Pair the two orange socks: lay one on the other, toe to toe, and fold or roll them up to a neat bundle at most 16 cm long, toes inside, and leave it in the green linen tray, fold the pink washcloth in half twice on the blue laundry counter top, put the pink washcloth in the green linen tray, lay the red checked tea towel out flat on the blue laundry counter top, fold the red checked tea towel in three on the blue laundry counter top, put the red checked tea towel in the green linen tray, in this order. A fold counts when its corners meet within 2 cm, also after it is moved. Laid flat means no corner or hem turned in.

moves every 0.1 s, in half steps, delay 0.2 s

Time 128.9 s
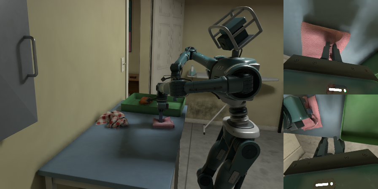C514 R562606640499597474504526597020e598533717 L537634612500600495503505600008e549563543

hold
L499498498
L499482494
R500500500500500500497 L500464487502500499500
R500500500500500500497 L499454480504500500500
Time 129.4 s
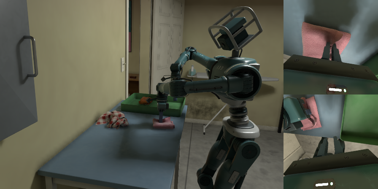C514 R562606640499597474504526597020e598533717 L537633610500600494503506600008e549562541

R500500500500500500493 L499452476504500500500
L499452469511500499500
R497500499500500500490 L499454460517500498500
R493504495498500501500 L497456452520500499500
R486510490 L497462452521500501500
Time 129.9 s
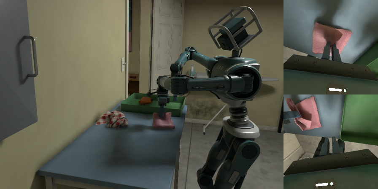C514 R561606640499597474504526597006e598533717 L537621603500600501503499600008e549556531

R471520479494500501500 L498472458518500500500
R457526470488500499500e466508482 L498482465512500498500
R452530469487500500500 L499492471509500500500
R452530469488500502500 L499496476507500501500
R452530469488500502500 L500496478506500499500
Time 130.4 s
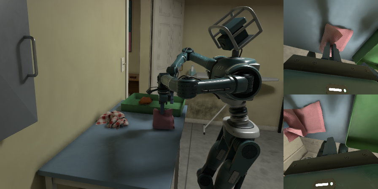C514 R554611635499595468504532595000e592534714 L536612592500599517503483598007e554555511

R453530470489500501500 L499496476506500499500
R458528472489500501500 L500496478506500499500
R465522476489500501500 L500496482504500500500
R480512488
R494504497
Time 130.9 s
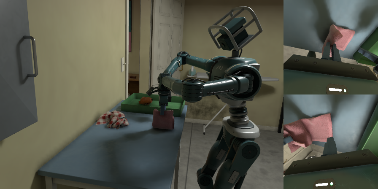C514 R542619627499591458503542591000e582541708 L536611586500597523503477597007e558556502

L500500500
hold
L499500498502500499500
hold
R501498502
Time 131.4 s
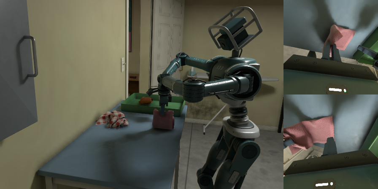C514 R540620625499590456503544590000e581543707 L536611585500597524503476597007e559556500

hold
R500498500
hold
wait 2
R501518484500504500500 L501504497502504499500
R502536465500506500500e471506470 L502510490506506499500
